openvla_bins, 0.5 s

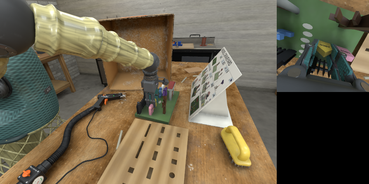R 77 54 726, 11 82 56, -41 55 -73, 34. Base. Camera 479, -8 -86 -51

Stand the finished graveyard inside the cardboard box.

127 126 125 137 132 123 55 128 128 128
